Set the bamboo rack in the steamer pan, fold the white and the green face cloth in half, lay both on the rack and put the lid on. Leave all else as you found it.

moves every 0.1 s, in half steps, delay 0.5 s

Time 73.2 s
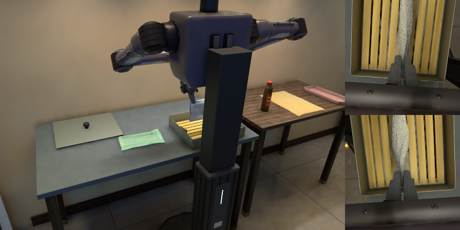C526 R579643614469594485456500590004e652540586 L533643592531594515544500410004e443576556

R501572498 L498574496
R494570513 L491572511
R485562531 L482562531
R478556543 L476556544
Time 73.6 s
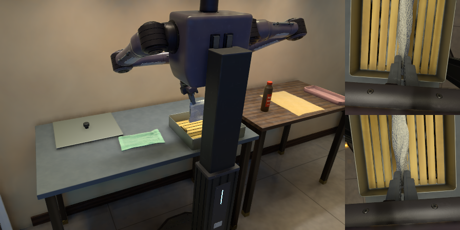C526 R578647614469594485456500590004e651541588 L533647592530594515544500410004e443578555

R476552547e458538544 L473554547
R476550547 L475554546
R477552545 L476554544
R480550542 L477550542
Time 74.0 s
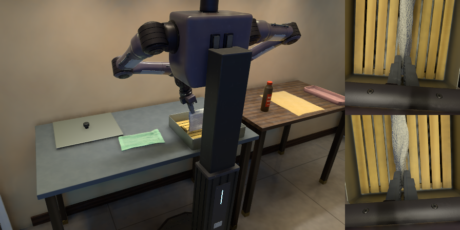C526 R578661616469594485456500590004e648547593 L533661594530594515544500410004e444582552

R480544542 L477544542e526500519
R480536542 L477538542
R482530538 L475530541
R482522534 L480524534
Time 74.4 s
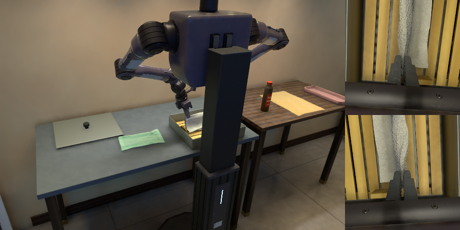C526 R572674626469594484456501590004e639555603 L527673604531594515544500410004e447584552

R484516528503500499524 L484518528500500500524
R491508518 L489508517
L493500507
R500498500
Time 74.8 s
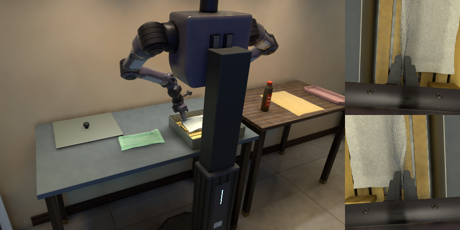C526 R567684637469594484456501590004e627565610 L522684615531594515544500410004e453585556

hold
hold
hold
hold
